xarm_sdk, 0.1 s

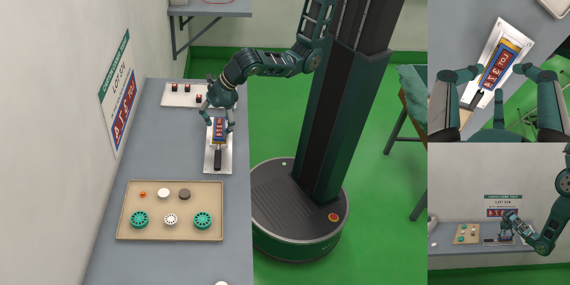R 425 7 59, 0 0 -100, -86 52 0, 60, tips 0 -39 152, 33 19 152, -33 19 153. Base. Camera 886 803 857, -34 -63 -70, -88 48 0
arm.set_servo_cartesian([425.2, 7.3, 59.0, -179.8, -0.1, -121.2])
arm.set_gripper_position(345)
arm.move_thumb(0.0, -39.0, 152.3)
arm.move_index(32.8, 19.0, 152.3)
arm.move_middle(-32.8, 19.0, 152.7)
base.move(0.0, 0.0, 0.0)

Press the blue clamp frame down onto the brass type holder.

arm.set_servo_cartesian([424.0, 7.6, 57.9, -179.9, -0.1, -121.2])
arm.set_gripper_position(367)
arm.move_thumb(0.0, -40.0, 152.2)
arm.move_index(34.4, 19.8, 152.3)
arm.move_middle(-34.4, 19.8, 152.6)
